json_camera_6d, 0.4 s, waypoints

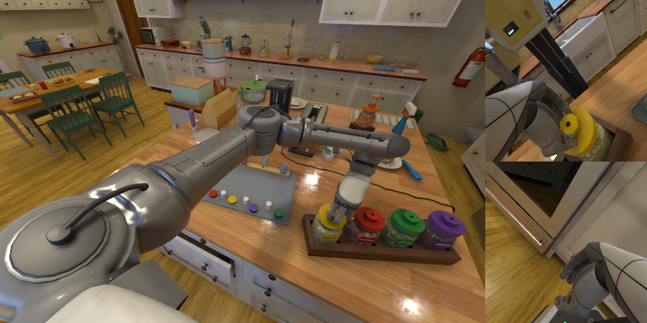R 220 1076 478, 0 76 65, -23 63 -74, 30, tips 15 28 134, 25 74 135, 6 74 135, -11 74 131. L 298 164 608, 0 77 64, 55 -54 64, 30, tips 15 -27 134, 26 -75 135, 6 -73 135, -11 -47 60. Base. Head 35 40. Camera 1602, 0 -76 -65
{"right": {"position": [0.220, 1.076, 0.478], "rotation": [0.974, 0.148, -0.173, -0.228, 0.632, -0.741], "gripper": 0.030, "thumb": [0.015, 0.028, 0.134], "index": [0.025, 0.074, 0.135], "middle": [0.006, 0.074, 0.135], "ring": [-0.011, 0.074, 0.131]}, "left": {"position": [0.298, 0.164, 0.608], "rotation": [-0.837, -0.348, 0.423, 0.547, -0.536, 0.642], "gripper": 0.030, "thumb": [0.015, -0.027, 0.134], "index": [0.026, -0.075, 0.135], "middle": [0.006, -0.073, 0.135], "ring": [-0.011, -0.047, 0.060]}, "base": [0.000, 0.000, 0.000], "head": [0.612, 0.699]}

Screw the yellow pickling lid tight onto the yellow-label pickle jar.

{"right": {"position": [0.219, 1.075, 0.478], "rotation": [0.974, 0.147, -0.174, -0.228, 0.632, -0.741], "gripper": 0.030, "thumb": [0.014, 0.027, 0.134], "index": [0.025, 0.074, 0.135], "middle": [0.006, 0.074, 0.135], "ring": [-0.011, 0.074, 0.131]}, "left": {"position": [0.297, 0.163, 0.607], "rotation": [-0.829, -0.362, 0.426, 0.559, -0.537, 0.631], "gripper": 0.033, "thumb": [0.015, -0.026, 0.134], "index": [0.026, -0.076, 0.135], "middle": [0.006, -0.074, 0.135], "ring": [-0.011, -0.047, 0.060]}, "base": [0.001, -0.001, 0.000], "head": [0.611, 0.699]}
